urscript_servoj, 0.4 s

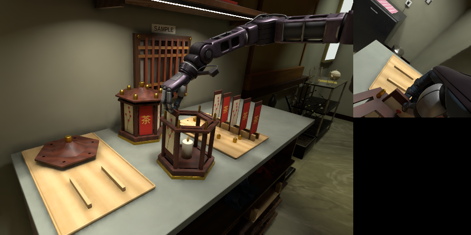R joints 88 17 -108 78 93 -31 -2, 559 79 225, 3 5 -100, 47 88 6, 0, tips 13 32 104, 20 46 106, 5 45 105, -9 36 47, -18 35 43. Torso joints 845. Base. Camera 264 618 446, 42 -82 -37, -88 -48 6
servoj([1.5419, 0.2910, -1.8853, 1.3602, 1.6285, -0.5403, -0.0309])
rq_move(254)
set_thumb([0.013, 0.032, 0.104])
set_index([0.020, 0.046, 0.106])
set_middle([0.005, 0.045, 0.105])
set_ring([-0.009, 0.036, 0.047])
set_little([-0.018, 0.035, 0.043])
set_torso([0.845])
set_base([0.000, 0.000, 0.0000])

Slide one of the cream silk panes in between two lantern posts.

servoj([1.5095, 0.2847, -1.8906, 1.3418, 1.6075, -0.5185, -0.0359])
rq_move(255)
set_thumb([0.014, 0.045, 0.099])
set_index([0.018, 0.039, 0.103])
set_middle([0.004, 0.038, 0.102])
set_base([0.000, 0.000, -0.0001])
